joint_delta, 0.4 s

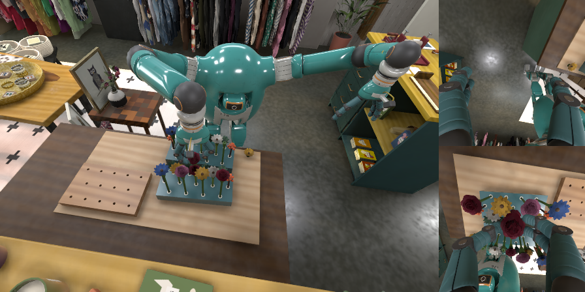R joints 141 57 -103 67 -57 98 -52, 561 -198 295, 1 -1 -100, -5 -100 1, 33, tips 0 -24 145, 12 26 146, -12 25 146. L joints 136 94 -85 91 -66 115 -60, 426 395 324, 0 0 -100, 0 -100 0, 126, tips 0 75 145, 12 -74 147, -12 -74 147. Torso joints 435. Base. Camera 924 -177 823, -61 9 -79, 9 100 5

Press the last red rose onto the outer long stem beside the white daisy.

R567530498710548440667485t500510497i500491498m500493498 L505501503499500504501500 T498 B500500500
